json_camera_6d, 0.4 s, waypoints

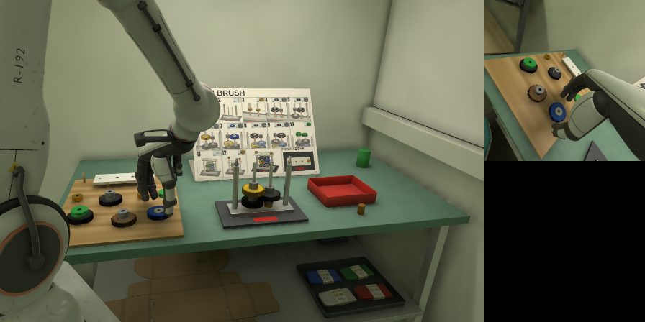R -203 96 859, -5 93 35, -63 -30 71, 75, tips 22 18 177, 33 114 178, 9 115 178, -14 57 94, -30 55 84. Base. Camera 459, 5 -93 -36
{"arm": {"position": [-0.203, 0.096, 0.859], "rotation": [-0.771, 0.187, -0.608, -0.634, -0.304, 0.711], "gripper": 0.075, "thumb": [0.022, 0.018, 0.177], "index": [0.033, 0.114, 0.178], "middle": [0.009, 0.115, 0.178], "ring": [-0.014, 0.057, 0.094], "little": [-0.030, 0.055, 0.084]}, "base": [0.000, 0.000, 0.000]}

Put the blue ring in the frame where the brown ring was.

{"arm": {"position": [-0.204, 0.105, 0.861], "rotation": [-0.772, 0.196, -0.604, -0.634, -0.304, 0.711], "gripper": 0.070, "thumb": [0.022, 0.021, 0.177], "index": [0.033, 0.113, 0.178], "middle": [0.009, 0.113, 0.178], "ring": [-0.014, 0.057, 0.093], "little": [-0.030, 0.056, 0.084]}, "base": [0.000, 0.000, 0.000]}
